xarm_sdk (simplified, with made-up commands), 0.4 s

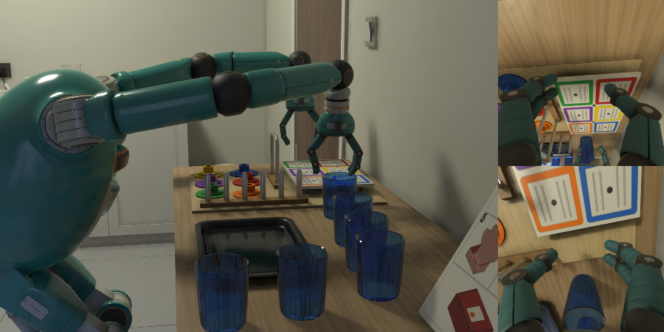R 689 -125 87, 1 13 -99, 99 -16 -1, 70, tips 0 -44 146, 12 43 146, -12 43 146. L 684 229 95, -1 -21 -98, 99 -15 2, 70, tips 0 44 145, 12 -43 147, -12 -43 147. Base. Camera 285 -1557 436, 13 97 -22, 99 -13 -1
right.set_servo_cartesian([688.6, -125.1, 87.2, -179.6, -7.2, 80.6])
right.set_gripper_position(469)
right.move_thumb(0.0, -44.1, 145.5)
right.move_index(11.5, 42.6, 146.4)
right.move_middle(-11.5, 42.6, 146.4)
left.set_servo_cartesian([684.2, 228.6, 95.2, 178.9, 12.2, 81.1])
left.set_gripper_position(473)
left.move_thumb(0.0, 44.4, 145.2)
left.move_index(11.5, -42.9, 146.7)
left.move_middle(-11.5, -42.9, 146.7)
base.move(0.0, 0.0, 0.0)

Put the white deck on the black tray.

right.set_servo_cartesian([686.1, -121.2, 76.2, -179.6, -7.2, 80.6])
right.set_gripper_position(471)
right.move_thumb(0.0, -43.3, 145.5)
right.move_index(11.5, 43.1, 147.1)
right.move_middle(-11.5, 43.1, 147.1)
left.set_servo_cartesian([682.0, 229.0, 81.9, 178.9, 12.2, 81.0])
left.set_gripper_position(475)
left.move_thumb(0.0, 44.5, 145.1)
left.move_index(11.5, -43.5, 146.9)
left.move_middle(-11.5, -42.5, 146.9)
base.move(-0.1, 0.0, 0.0)
